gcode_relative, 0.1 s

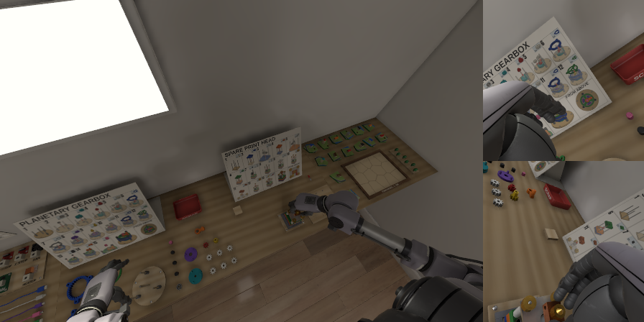R 293 -359 129, -1 0 -100, 77 64 0, 21, tips 15 29 124, 22 65 125, 5 65 125, -11 40 66, -27 38 60. L 369 319 220, 0 0 -100, -100 0 0, 96, tips 15 12 123, 26 -105 124, 5 -106 125, -16 -106 122, -40 -102 103. Base. Head -28 58. Camera 221 -32 910, 47 -25 -85, -47 -88 0

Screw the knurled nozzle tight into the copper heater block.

T1 G91 G1 X0.0 Y0.0 Z0.0 A0.0 B0.0 C0.0 S18.0
T1 M100 (thumb) -0.1 2.7 0.0
T1 M100 (index) 0.2 -2.4 0.1
T1 M100 (middle) 0.0 -3.7 0.1
